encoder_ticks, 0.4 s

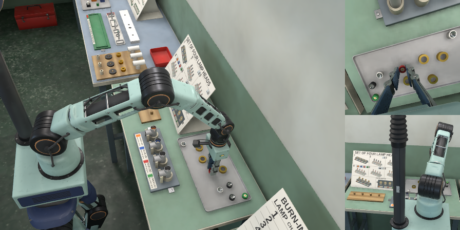R joints 11 57 13 85 -18 40 8, 593 -15 51, 0 0 -100, -4 100 0, 22. Torso joints 436. Base. Camera 203 -697 1182, 20 65 -73, 97 -25 4
2168,2698,2201,3016,1846,2504,2142,22,436,0,0,2048

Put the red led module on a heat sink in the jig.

2140,2564,2200,3207,1857,2447,2195,13,436,0,0,2048
